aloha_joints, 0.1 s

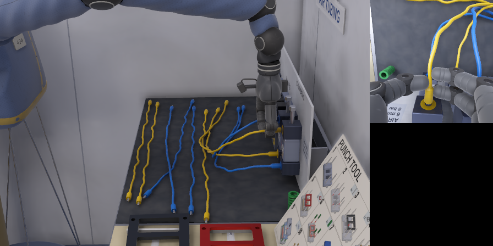R joints 115 33 -128 76 -72 24 39, 927 -360 160, 2 -1 -100, -3 100 -1, 3, tips 0 -15 159, 15 9 161, -15 13 160. Torso joints 648. Base. Camera 774 -1792 821, -5 91 -40, 100 4 -3
[2.004, 0.575, -2.227, 1.323, -1.250, 0.426, 0.672, 0.02, 0.000, -0.015, 0.159, 0.015, 0.009, 0.161, -0.015, 0.013, 0.160, 0.648, 0.000, 0.000, 0.000]

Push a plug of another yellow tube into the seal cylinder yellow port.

[2.007, 0.574, -2.226, 1.320, -1.254, 0.429, 0.669, 0.00, 0.000, -0.010, 0.157, 0.015, 0.005, 0.158, -0.015, 0.009, 0.158, 0.648, 0.000, 0.000, 0.000]
